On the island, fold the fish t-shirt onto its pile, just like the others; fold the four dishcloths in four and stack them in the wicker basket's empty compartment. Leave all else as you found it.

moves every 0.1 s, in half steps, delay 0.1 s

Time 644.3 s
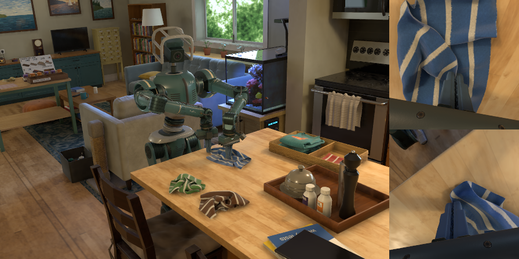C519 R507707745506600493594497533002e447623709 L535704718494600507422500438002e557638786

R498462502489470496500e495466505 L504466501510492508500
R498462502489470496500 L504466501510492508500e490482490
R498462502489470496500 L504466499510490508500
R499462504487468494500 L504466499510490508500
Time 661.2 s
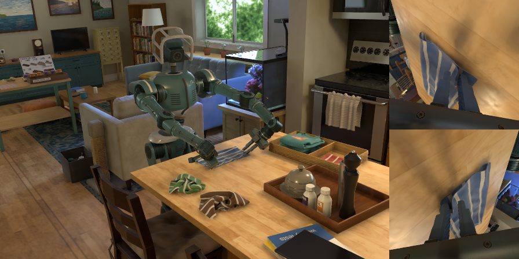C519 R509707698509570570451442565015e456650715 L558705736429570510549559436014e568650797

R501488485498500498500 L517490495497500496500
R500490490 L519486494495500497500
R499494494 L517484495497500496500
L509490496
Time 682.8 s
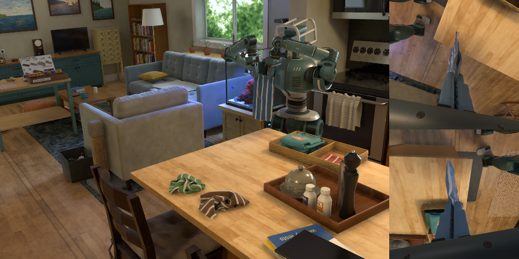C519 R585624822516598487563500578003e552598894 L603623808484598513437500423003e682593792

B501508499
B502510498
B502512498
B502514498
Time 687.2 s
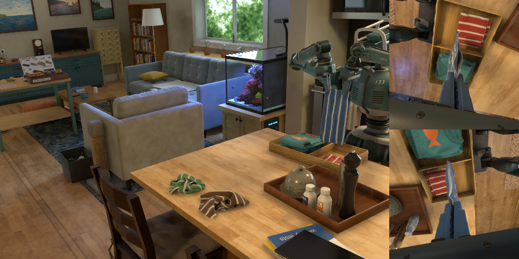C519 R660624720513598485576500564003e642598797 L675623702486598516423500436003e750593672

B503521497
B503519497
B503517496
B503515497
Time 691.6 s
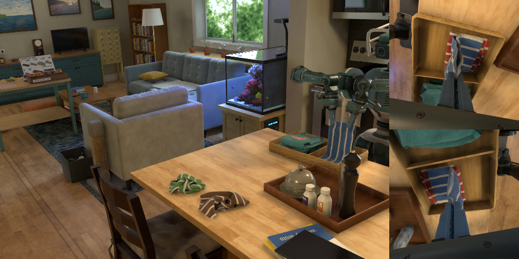C519 R666666713506597477575511565003e640617796 L681664695479598507425489435003e756605652

R527526525498500502500 L527526525
R527526523 L529526525498500502500
R527526523 L529526523
R529528525 L529526523e504498499
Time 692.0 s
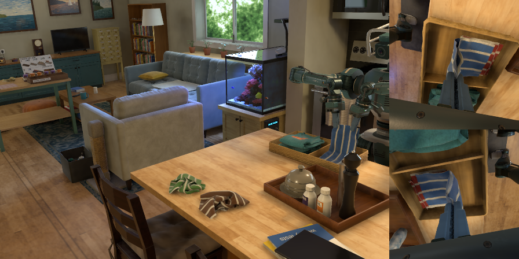C519 R673672718505597476575512565003e640618800 L688670700478597506425487435003e757606651

R529528525500500502500 L527528525e500496502
R527528523498500502500 L527526525
R527528523 L529526525498500502500
R525524522 L527524523
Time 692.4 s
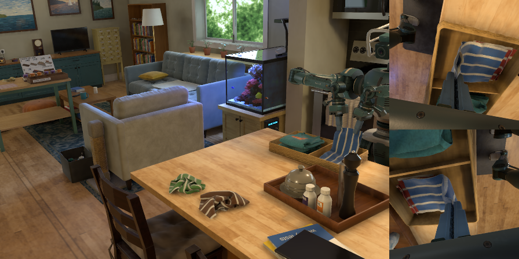C519 R679678723504597475575514565003e639620801 L694676706477597505425486435003e757606651

R515514513 L517516515
R505506505
hold
hold
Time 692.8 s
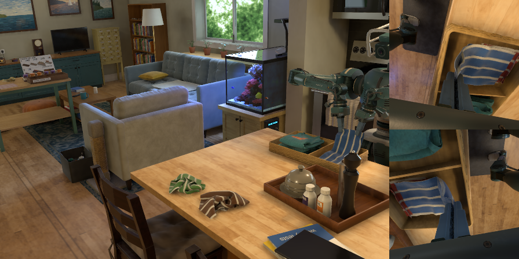C519 R681680725504597476575513565003e639621802 L696678708477597505425486435003e756606651

R491502494504500497500 L490502492503500495500
R481504485507500493500 L481504485506500491500
R476504482508500490500 L476506482508500490500
R478504484508500490500 L477506484508500490500
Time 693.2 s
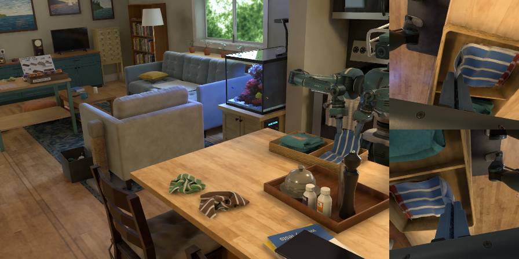C519 R678681723508598480575507565003e639622801 L693679705483598510425493435003e755609650

R478504482510500488500 L476504482510500490500
R475502478510500488500 L475504478510500490500
R473502477510500488500 L473506475510500488500
R475504478510502488500e503502475 L473506477510500488500
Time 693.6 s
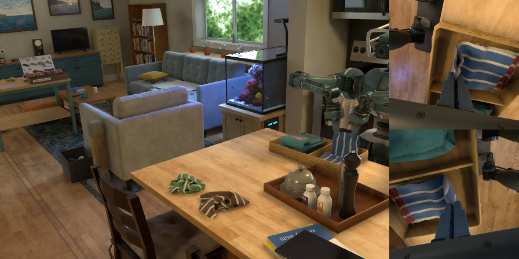C519 R672682718517598487575495566003e639624796 L687680701491598517424505435003e753614650

R478508480508502490500 L476508482508500490500
R480512482507500493500 L480512483505500493500
R480514483505500495500 L480514483505500493500
R480514483505500495500 L480514483507500493500
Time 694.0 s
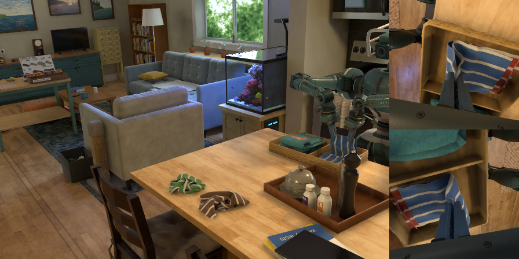C519 R668684714523597493575487565003e640626792 L682683697498597523425513435003e749618651

R480514483507500493500 L480514483507500493500e483510507
R482514483507500493500 L482514483505500493500
R482516483505500493500 L482516483505500495500
R483518485505500493500 L480520483505500495500
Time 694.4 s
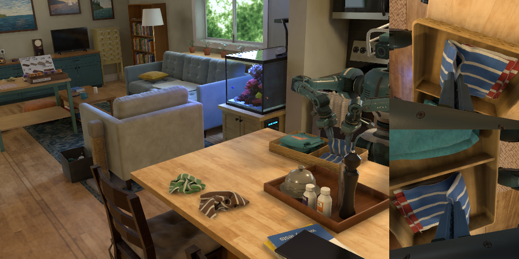C519 R663688710529596497574480564003e641629786 L678686693502596527426520436003e746621652

R481520485505500495500 L480522483505500493500
R482520483507500495500 L483522485507500493500
R482520483507500493500 L483522485507500493500
R483520485505500493500 L483520485505500493500
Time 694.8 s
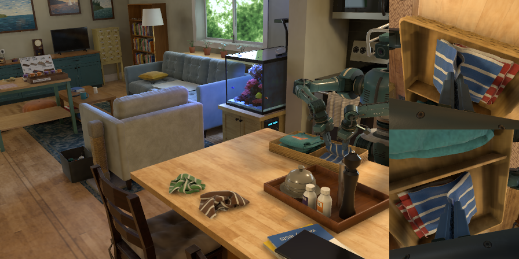C519 R659692707534594502573473563003e642633781 L674690689508594532427527437003e741626654

R486518489505500495500 L486518489503500493500
R488516490503500495500 L488518492503500495500
R490518490503500495500 L490518490505500495500
R490518490505500495500 L490516490
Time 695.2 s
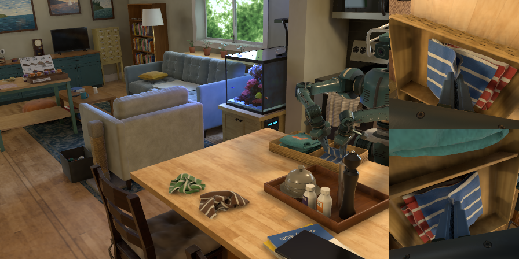C519 R656696705537593505572468562003e644636776 L671694687512593535428532438003e737630657

R490516490505500495500 L488516490503500495500
R490514492 L490516492503500495500
R493510495502500498500 L493510497
hold
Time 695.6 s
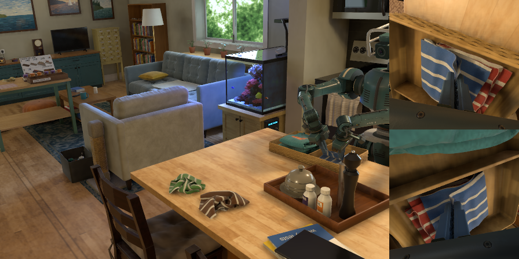C519 R654699703540591507571464561003e646638772 L669698685514592537429535439003e735634659

L500500500
hold
L500500498502500500500
R497502496502502498500 L497504496504500497500
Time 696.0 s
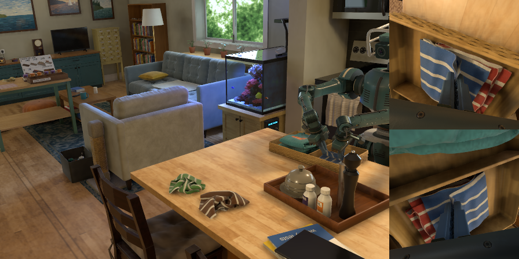C519 R654699703540591507570464561003e646638772 L669698685514592537429536439003e735634659

R495506493505502495500 L495508495505500495500
R494510491507500495500 L493510493505500493500
R494510491505498495500 L494510491505500493500
R493508493505500495500 L494508491505500495500
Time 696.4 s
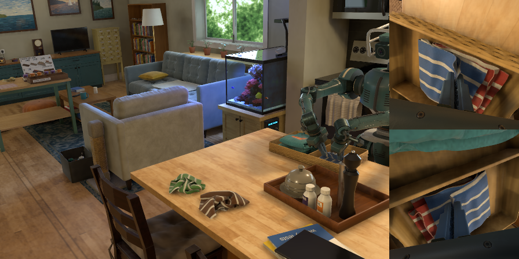C519 R653701701544589511569459560003e649640767 L668699684518590541431541441003e731637663

R493506493505500493500 L492508491505500495500
R494506491505500493500 L493510493505500493500
R492508491505500493500 L493508493505500493500
R490508492507500495500 L492508491505500493500
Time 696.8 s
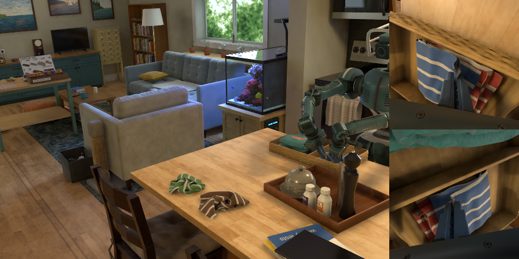C519 R651702699548586514567453558003e654643760 L666701682522587544433546442003e727640668

R493506493505500495500 L493506493505500493500
R497504496504500497500 L495504497503500495500
hold
hold
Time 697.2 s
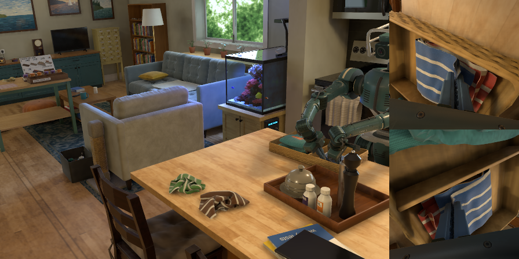C519 R650703698550585516566450556003e659644754 L665702681525585546434550444003e723642674

hold
R500500500500500498500
hold
R500500500500500500512 L502500500500500500512
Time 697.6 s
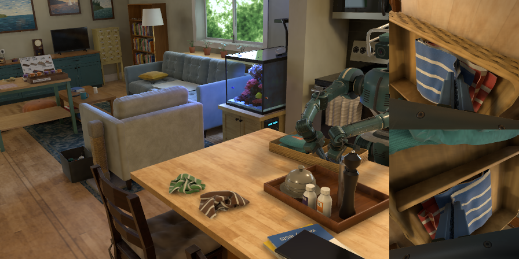C519 R650703698551585516566450556003e659644754 L665702681525585546434550444003e723642673

hold
L500500500
hold
hold
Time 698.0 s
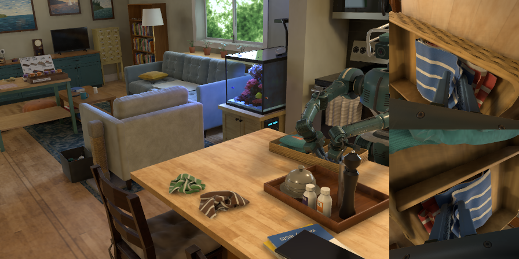C519 R650703698551585516566450556015e659644754 L665702681525585546434550444015e723642673

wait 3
R495498495495500505500 L493498495495500505500
R488498490490500512500 L488498490490500512500
R486496489489500514500 L486496489489500514500
R487494488488500513500 L486494489489500514500
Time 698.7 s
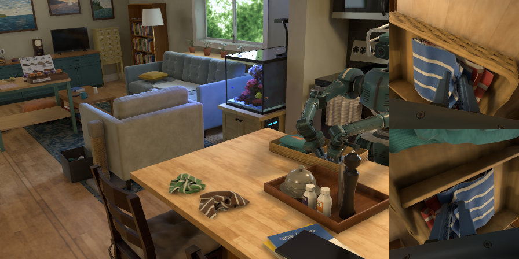C519 R648703697546588512568457559015e656642757 L663702680520589542432543441015e725640670

R490486492490500512500e478478525 L490486492490500512500e515474481
R495480495492500510500e481476526 L495478495492500510500
R495474497491500508500e482476522 L495474497492500510500
R498472500491500508500 L497472496492500510500
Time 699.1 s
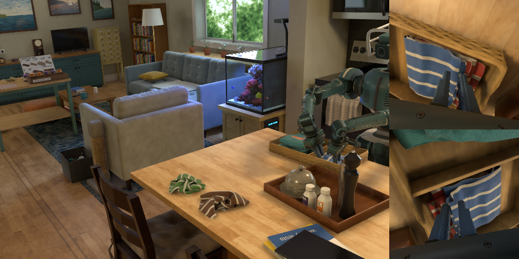C519 R647699695538592506571467562015e651638763 L662698678512593535428533439015e729634665

R504458511492500510500 L511458502492500510500
R511444524492500512500 L524442508492500510500
R514434530490500512500 L532434508492500512500
R514436530490500510500 L533434510492500512500e551446468
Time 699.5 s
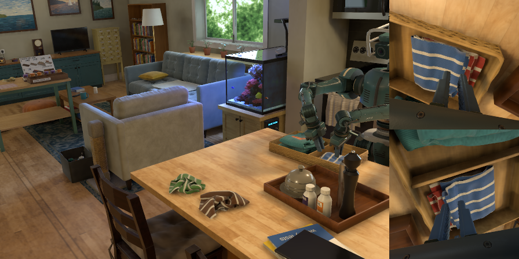C519 R648689699530595499574477563015e645630774 L665688679505596529426523437015e738625657

R512438530490500510500 L530436508490500512500e546442477
R514438532492500510500 L530436508490500510500
R514436532492500512500e491458549 L533436510492500510500
R514440528492500510500e495460546 L530440508492500510500
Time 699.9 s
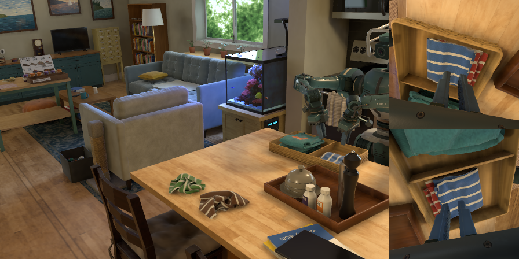C519 R651675706522597492575488565015e642621786 L672674681496598522425512435015e748614653

R507464517495500505500 L517464505
L504488501
L498500498500500500500
hold
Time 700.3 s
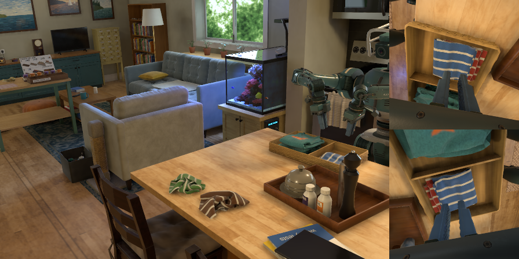C519 R652668708519598488576493565015e641618790 L675667682493598519425507435015e751611652

L502500502
hold
hold
B500499500
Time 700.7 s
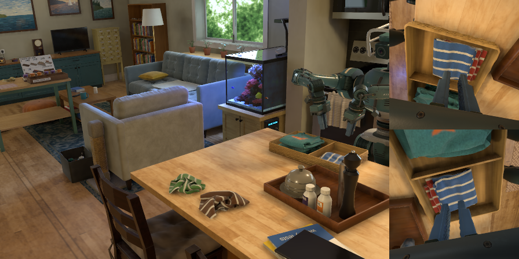C519 R652669708519598489576493565015e641618790 L675667682492598519425507435015e751611652

B500497501
B499495501
B498493502
B498490502
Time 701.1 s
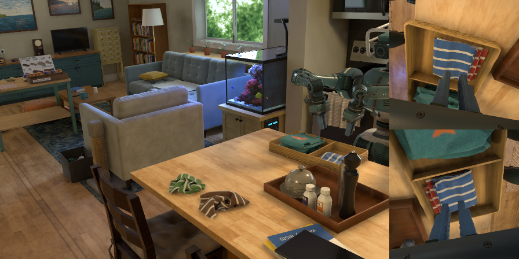C519 R652669710519598489576493565015e640618791 L675667683492598519425507434015e750611654

L500500500 B498488503
B498486503
R500500500 B497484504
B497482504
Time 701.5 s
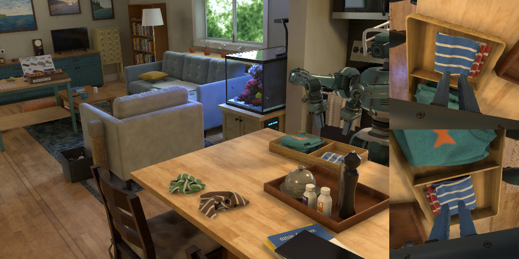C519 R649669714519598489575493566015e637618795 L672667688492598519425507434015e749611659

B496481504
B496479505
B496477506
B496475506
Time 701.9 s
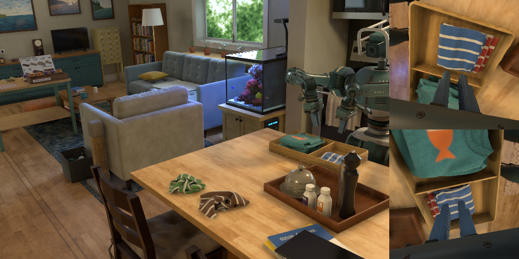C519 R646669721519598489574493567015e632618802 L669667695492598518426507433015e746611667

B495473506
B495471506
B495470507
B495469508
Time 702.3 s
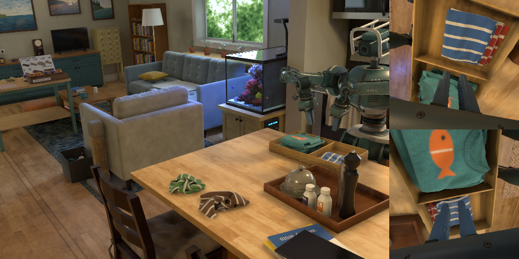C519 R640669730519598490572493569015e625618810 L664667704492598518428507431015e742611678

B494468508
B494466508
B494465508
B494464508
